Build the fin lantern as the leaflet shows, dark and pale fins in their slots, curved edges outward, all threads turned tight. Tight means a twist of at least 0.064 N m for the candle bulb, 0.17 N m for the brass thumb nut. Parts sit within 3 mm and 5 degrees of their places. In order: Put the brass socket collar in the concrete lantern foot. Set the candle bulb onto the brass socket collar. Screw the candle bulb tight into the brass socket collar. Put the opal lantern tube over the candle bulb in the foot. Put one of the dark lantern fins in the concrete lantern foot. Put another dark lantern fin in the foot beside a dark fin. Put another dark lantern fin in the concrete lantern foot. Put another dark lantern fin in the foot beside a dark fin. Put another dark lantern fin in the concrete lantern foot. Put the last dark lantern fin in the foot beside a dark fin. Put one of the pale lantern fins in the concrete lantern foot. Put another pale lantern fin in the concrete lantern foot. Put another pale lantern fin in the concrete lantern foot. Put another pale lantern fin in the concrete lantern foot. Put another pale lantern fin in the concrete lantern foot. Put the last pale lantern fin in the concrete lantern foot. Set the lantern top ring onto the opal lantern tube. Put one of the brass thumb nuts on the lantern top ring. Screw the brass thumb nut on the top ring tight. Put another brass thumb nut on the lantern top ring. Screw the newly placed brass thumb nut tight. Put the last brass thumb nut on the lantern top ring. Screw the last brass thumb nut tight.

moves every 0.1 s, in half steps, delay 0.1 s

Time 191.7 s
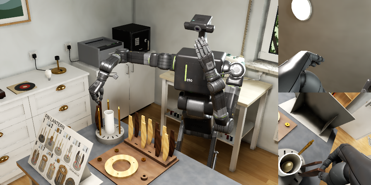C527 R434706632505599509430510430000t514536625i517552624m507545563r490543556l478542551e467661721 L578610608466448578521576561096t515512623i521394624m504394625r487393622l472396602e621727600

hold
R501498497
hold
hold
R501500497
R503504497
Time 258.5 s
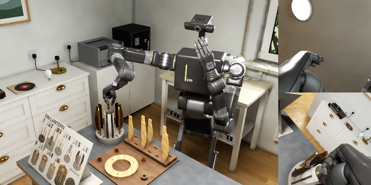C527 R455696611499600500414499551005t515532624i516561625m506544574r490540566l478539559e459639674 L578610608466448578521576561096t515512623i521394624m504394625r487393622l472396602e621727600

R564502544499598498500t500499500i499501500e512468473
R569500527499598498500e512474468
R572500505499598498500t500499500e510486463
R569502480499598498500i500501500e510494456
R565508461497598499500e511500452
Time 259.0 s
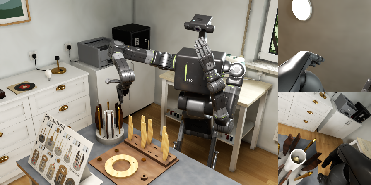C527 R471696618499600498481502598007t514531624i515562625m506544574r490540566l478539559e462633667 L578610608466447578521576561096t515512623i521394624m504394625r487393622l472396602e621727600

R556518447497598499500i500501500e510506454
R548524443497598499500t501499500i500501500e507512464
R544528443498596501500e505514471
R535536454498576501500
R521540474498544501500
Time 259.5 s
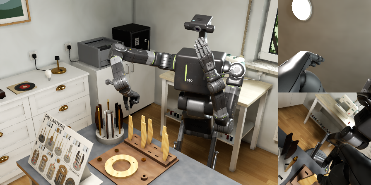C527 R483702605497600498559503580008t515530624i515563625m506544574r490540566l478539559e464635657 L578610608466447578521576561096t515512623i521394624m504394625r487393622l472396602e621727600

R509534490497518499500
hold
R503504501498502501500
hold
R504498501
